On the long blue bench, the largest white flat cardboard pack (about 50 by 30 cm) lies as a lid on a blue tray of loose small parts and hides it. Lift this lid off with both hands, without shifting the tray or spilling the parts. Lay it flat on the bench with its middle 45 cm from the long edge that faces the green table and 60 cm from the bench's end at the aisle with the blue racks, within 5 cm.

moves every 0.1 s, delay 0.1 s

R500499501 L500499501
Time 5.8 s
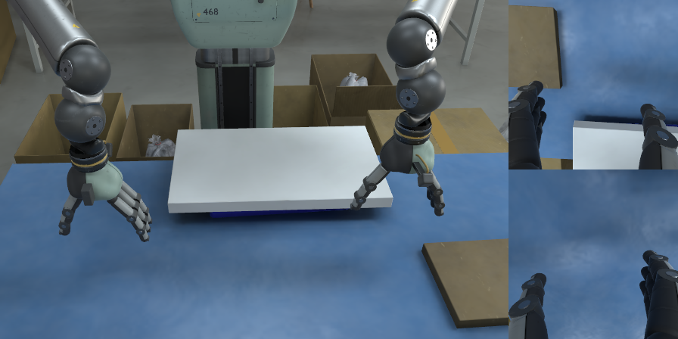C537 R431665431500600501600500504126t500425645i523574647m500574647r477574647e395567491 L567656439500600499400500496126t500576645i523426647m500426647r477426647e594558505

R503500512501502497500 L501500513500500504500
R507501529502506492500 L503503532500500510500e539515525
R511500542503509489500 L506503547499500514500e553522540
R514500549504510487500 L508504555499500516500e553523549
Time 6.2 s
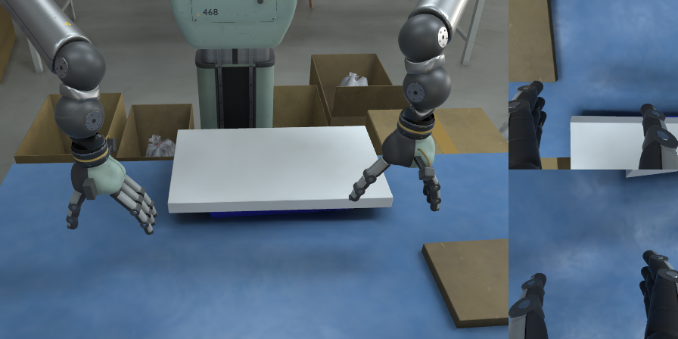C537 R434665439508600503600492498126t500425645i523574647m500574647r477574647e390567493 L568657448490600499401490496126t500576645i523426647m500426647r477426647e603561511

R514501550504510486500 L506504554499500517500e546522553
R513502549505510485500 L505506554500500518500e541527557
R513503548505510485500 L505506553500500518500e534535559
R513503549504510485500 L506505553500500518500
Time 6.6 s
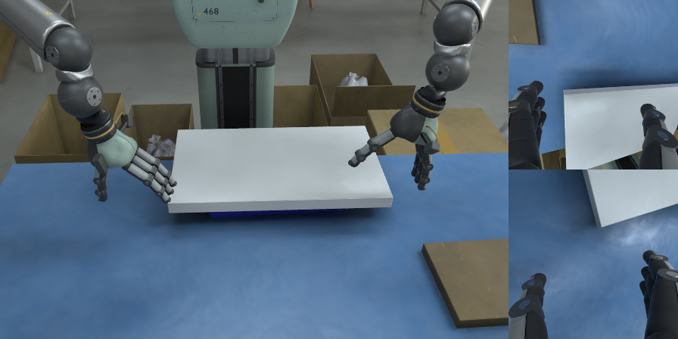C537 R441666460529596506594473481126t500425645i523574647m500574647r477574647e371573505 L570659472465594497406465497126t500576645i523426647m500426647r477426647e625572536

R513502549504510486500 L507505554500500517500
R513502550505510486500 L506505555500500517500
R513503549505509486500 L505506553500500517500
R513503548504509486500 L505506552500500517500
